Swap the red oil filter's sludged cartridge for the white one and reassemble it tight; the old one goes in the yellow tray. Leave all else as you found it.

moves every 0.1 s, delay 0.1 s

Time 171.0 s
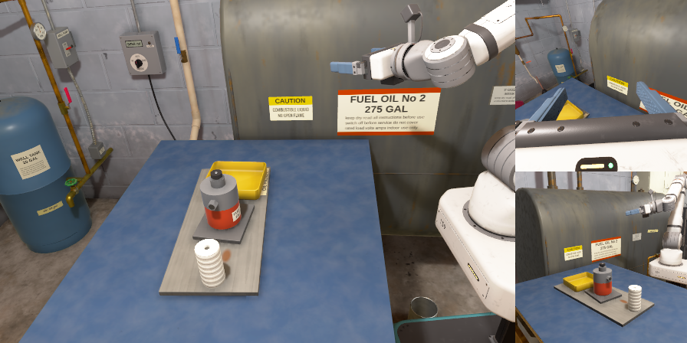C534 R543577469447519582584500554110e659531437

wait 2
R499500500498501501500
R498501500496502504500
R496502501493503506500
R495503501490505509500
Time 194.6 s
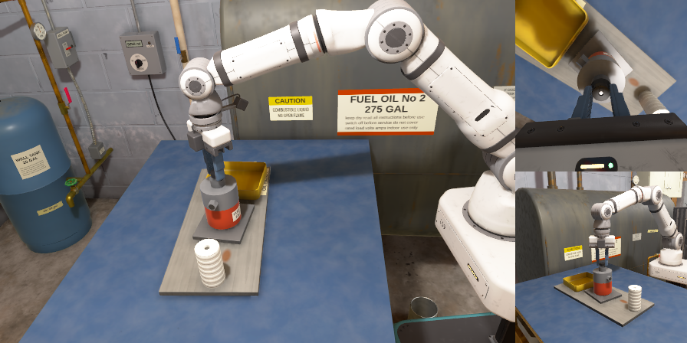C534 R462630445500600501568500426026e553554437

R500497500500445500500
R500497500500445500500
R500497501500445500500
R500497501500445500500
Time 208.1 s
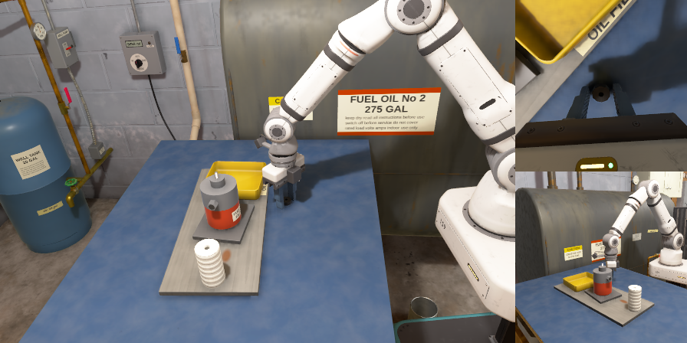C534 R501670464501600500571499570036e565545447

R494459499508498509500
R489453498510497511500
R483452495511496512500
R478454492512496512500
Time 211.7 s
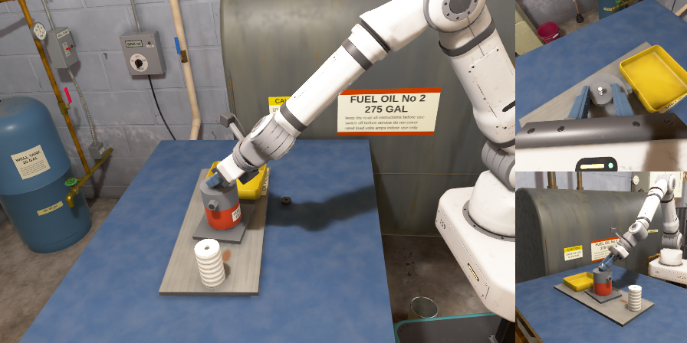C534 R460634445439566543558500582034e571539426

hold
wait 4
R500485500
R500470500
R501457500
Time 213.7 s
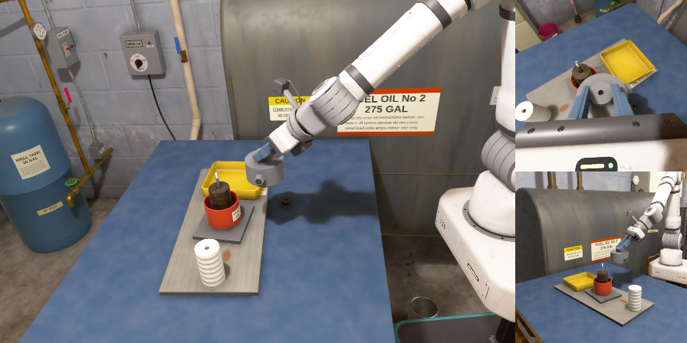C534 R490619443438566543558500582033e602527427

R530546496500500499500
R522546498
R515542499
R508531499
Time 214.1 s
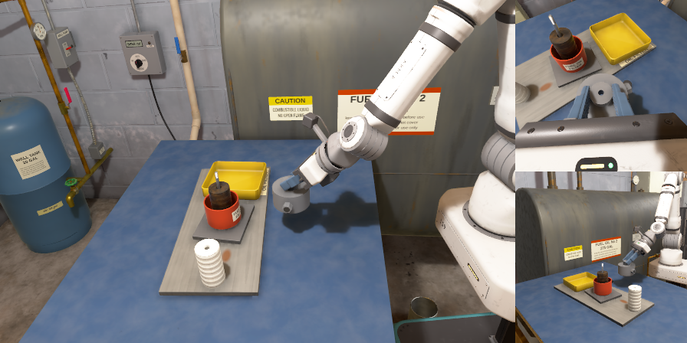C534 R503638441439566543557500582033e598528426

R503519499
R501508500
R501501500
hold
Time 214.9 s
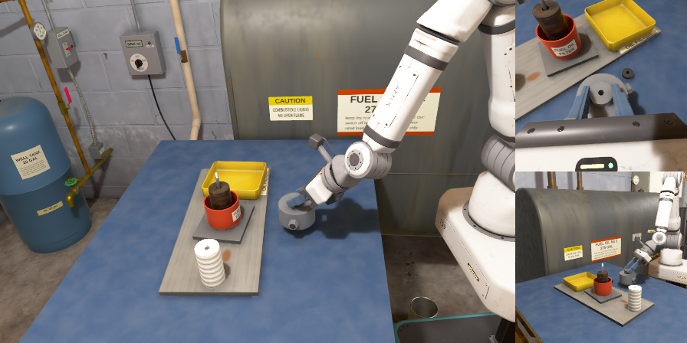C534 R505650441439566543557500582033e589531424

R501510500
R501505500
hold
R501502500500500500500
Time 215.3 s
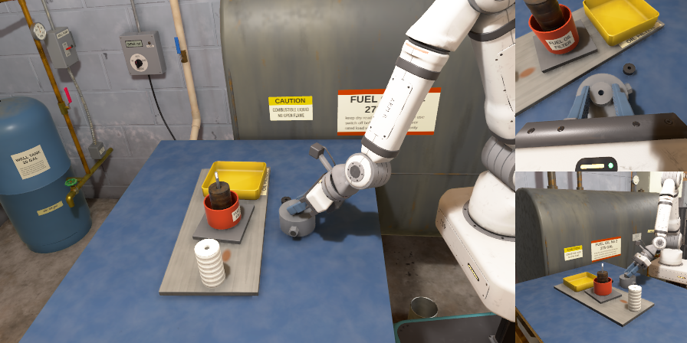C534 R504654441438566543557500582033e584533423

hold
hold
R500503500500500499511
hold
hold
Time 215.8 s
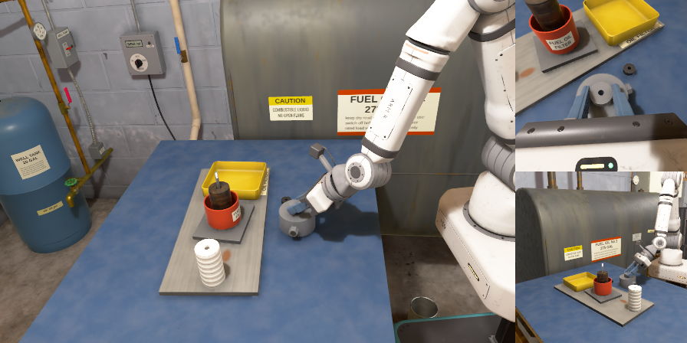C534 R505654441438566543557500582038e584533423

hold
hold
hold
R498489501500500500527
R494476501
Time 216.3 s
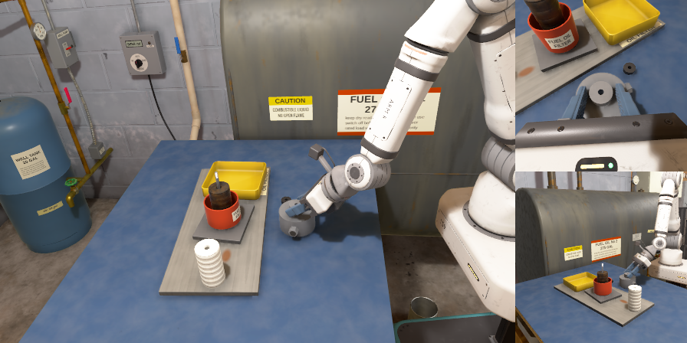C534 R504655441439566543557499582044e583533423

R484467502
R473465504
R464468505
R461471505
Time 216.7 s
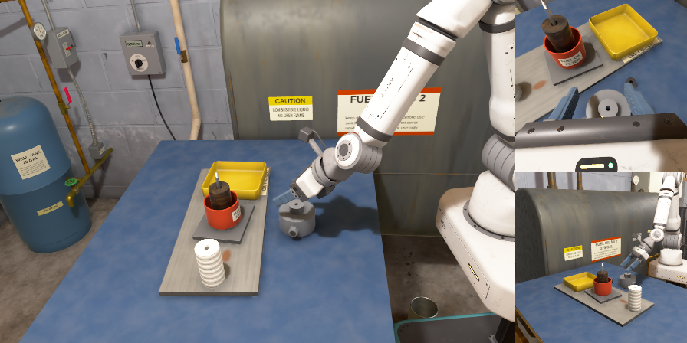C534 R498642442439566543557499582071e591530425

R458475506500500501500
R456477506
R456479506
R457480506
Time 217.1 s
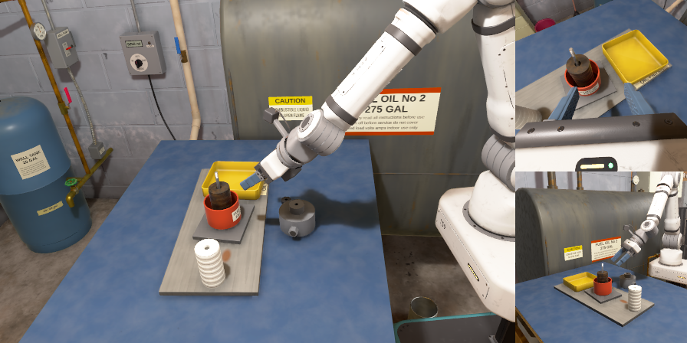C534 R480631444439566543557499582071e587532426

R460483506
R466487505
R476493504
R486499502
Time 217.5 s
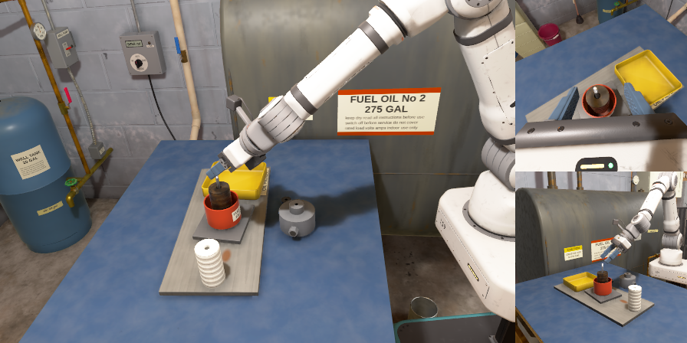C534 R463624446439566543557499582071e578536427

R494501501
hold
hold
hold
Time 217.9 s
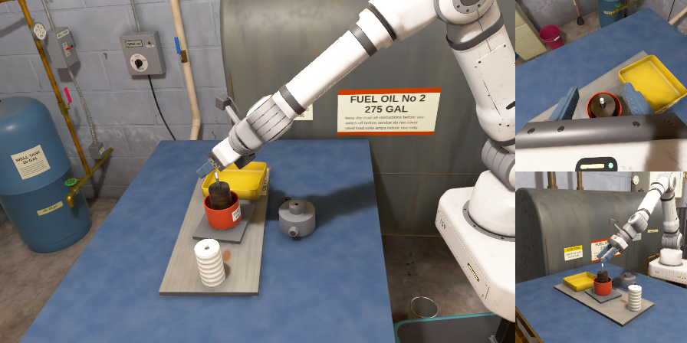C534 R459624446439566543557499582071e575537427

R500512500500500500489
R500525500
R500534500
R500535500
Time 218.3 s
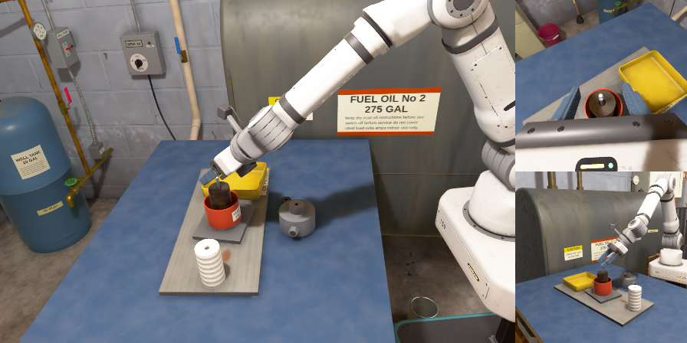C534 R459631446439566544557499582062e573539427

R501531500
R501523500
R501515500
R501511500
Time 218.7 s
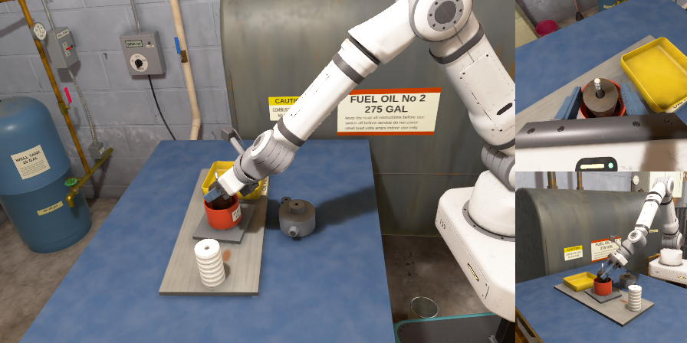C534 R459644446438566543557499582060e565543426

R500506500
hold
hold
R500499500500500500460
R500499500500500500460
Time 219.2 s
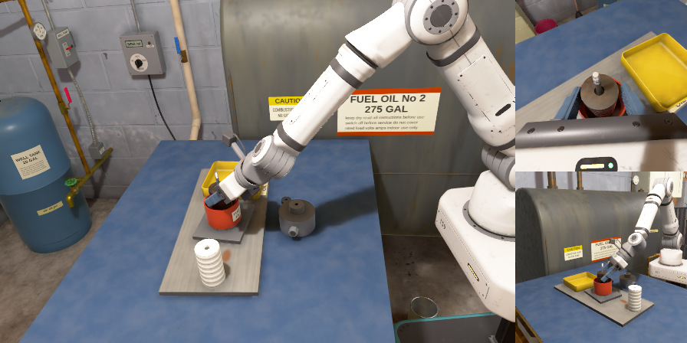C534 R459645446438566543557500582060e565544426

R500500500500500500460
R500500500500500500460
R500500500500500500460
R501500500500500500490
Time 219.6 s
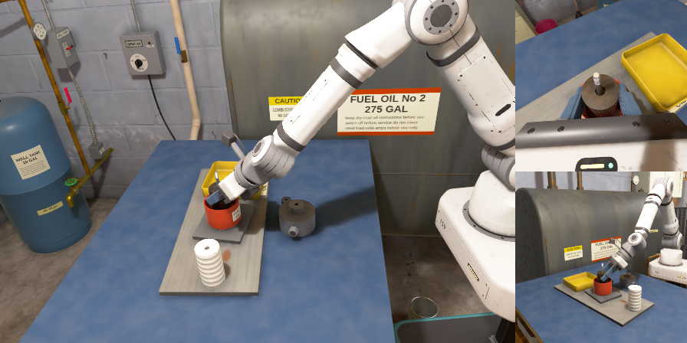C534 R459645446438566543557500582049e565544426

R501500500500500500490
R500500500500500500490
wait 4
R500487500
R500473500
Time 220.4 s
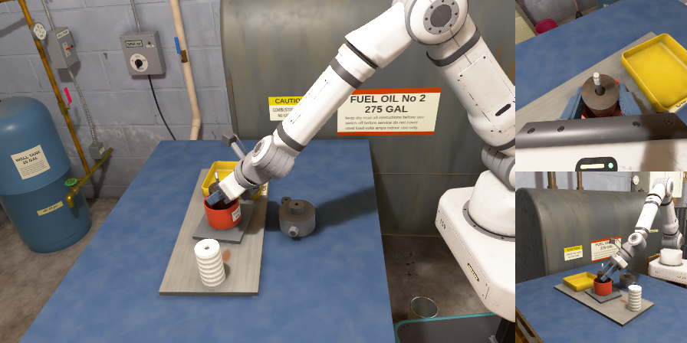C534 R459645446439566543557499582048e565543426

R501460500
R501455500
R500453500
R501454500
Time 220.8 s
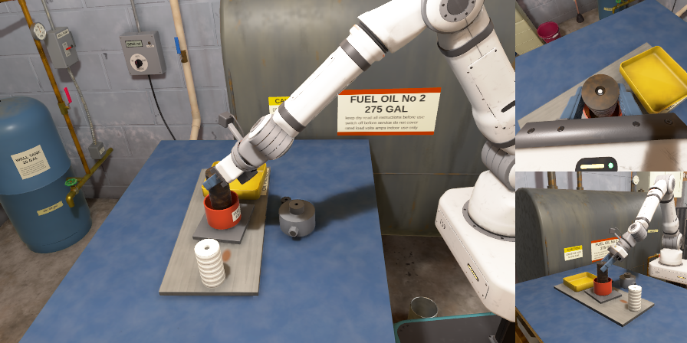C534 R459632446439566543557499582048e572539427

R501455500
R501457500
R501464502500501500500
R502473506500503500500
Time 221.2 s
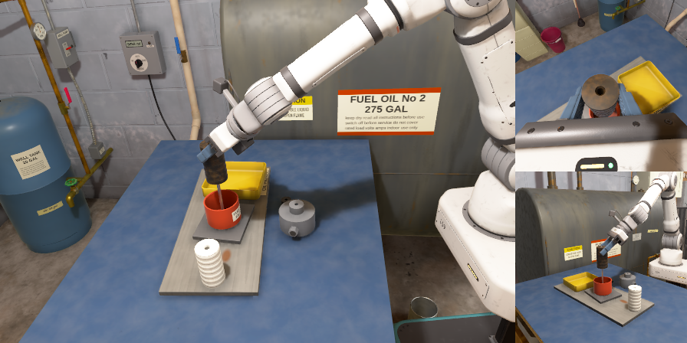C534 R459613446439566543557499582048e580535427

R504490519500505500500
R505506534500506501500
R507516544500505500500
R508518547500505500500
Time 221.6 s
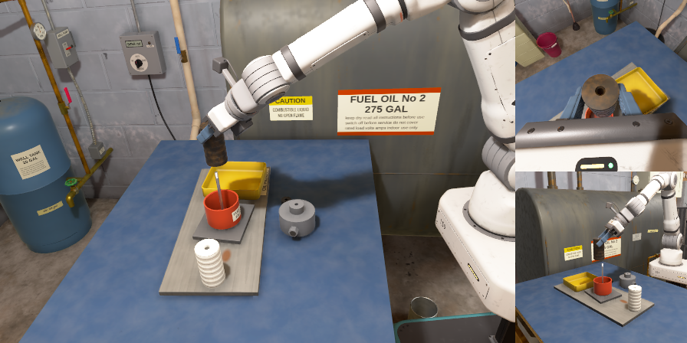C534 R460608454441566547562500578048e582534429

R509521546501505500500
R509524545501505500500
R508529542500506500500
R507533538500507500500
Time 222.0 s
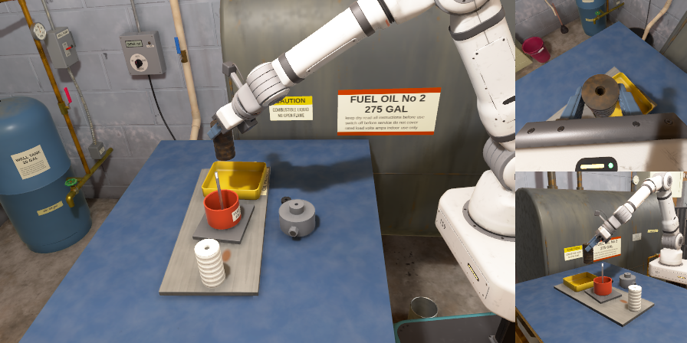C534 R463618477445566552569500573048e577536437

R506536528500507500500
R504534519500506500500
R503526510500504500500
R502516504500503500500
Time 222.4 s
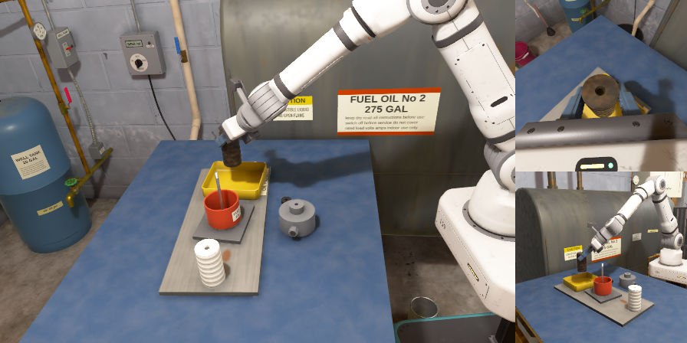C534 R465632487450566556575500567048e571540440

R501507500
hold
hold
hold
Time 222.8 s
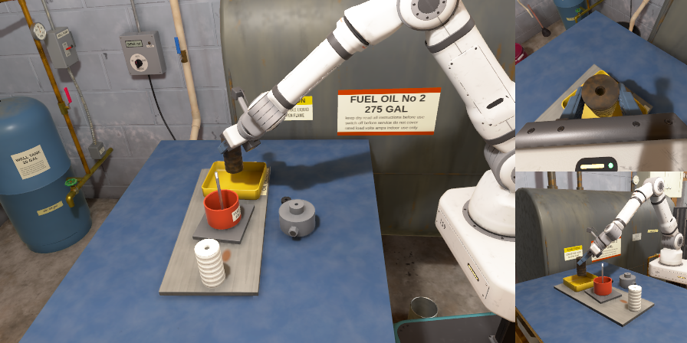C534 R465636488452566557576500565048e568542441

R500512500
R501523500
R500527500
R500521500
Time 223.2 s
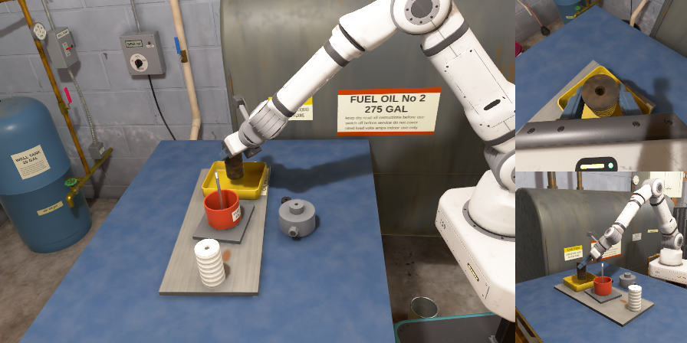C534 R465643488452566557576500565048e566544441

R501516499
R501511500
R501506500
hold
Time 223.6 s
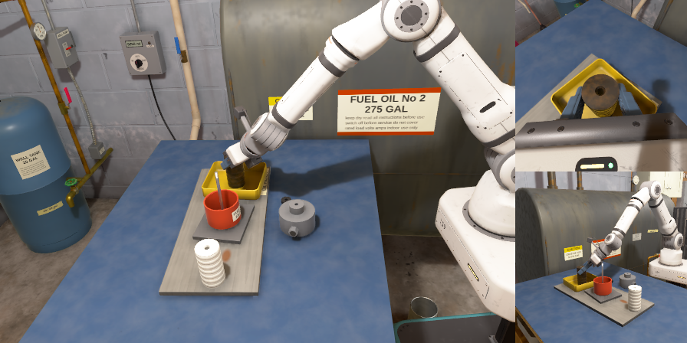C534 R465649488451566558576500565048e562547442

hold
R500502500500500499510
hold
hold
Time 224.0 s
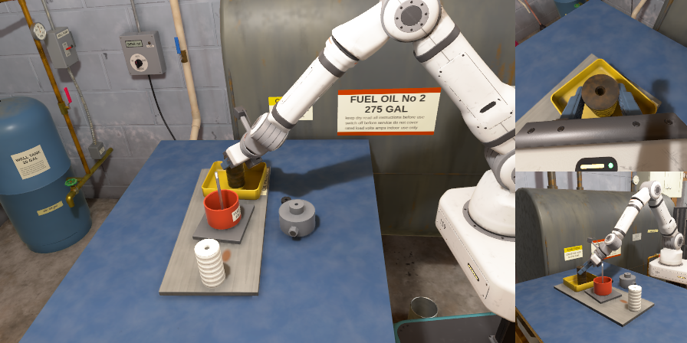C534 R465649488451566558576499565048e562547442

hold
hold
hold
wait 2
R500485499500498501513
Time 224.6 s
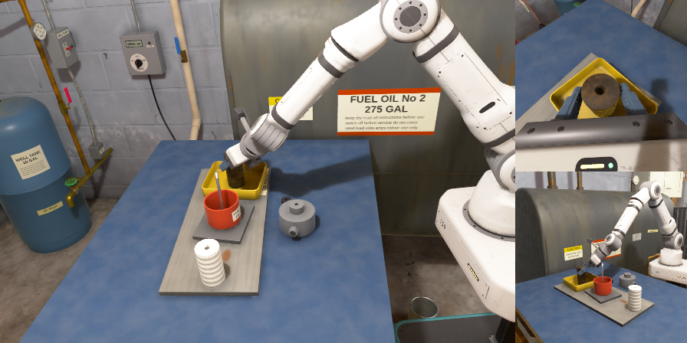C534 R465649488452566558576499565058e561547442

R499469498500497501500
R499456493500495500500
R498452486500493500500
R496455475500492500500
